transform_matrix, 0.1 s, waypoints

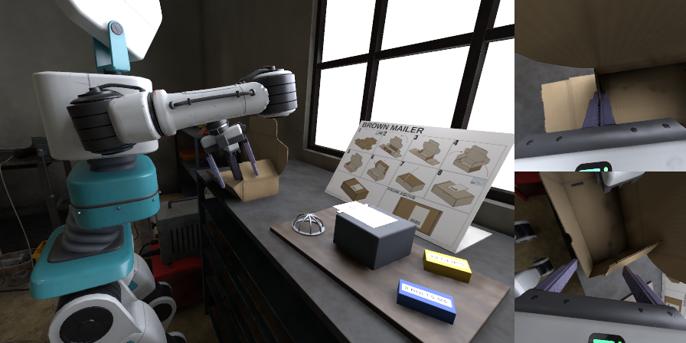R 391 -44 80, 34 -12 -93, 84 -41 36, 110. L 472 150 18, 31 1 -95, 4 -100 0, 2. Base. Camera 68 -731 324, 48 83 -28, 87 -49 1
right matrix: 0.420 0.840 0.343 0.391 0.906 -0.406 -0.116 -0.044 0.042 0.360 -0.932 0.080; gripper: 0.110
left matrix: 0.951 0.040 0.306 0.472 0.039 -0.999 0.011 0.150 0.306 0.001 -0.952 0.018; gripper: 0.002
base: 0.000 0.000 0.000

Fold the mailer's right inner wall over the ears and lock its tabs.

right matrix: 0.422 0.849 0.319 0.425 0.906 -0.406 -0.120 -0.041 0.028 0.339 -0.940 0.080
left matrix: 0.955 0.037 0.293 0.472 0.035 -0.999 0.011 0.150 0.293 -0.001 -0.956 0.000; gripper: 0.000
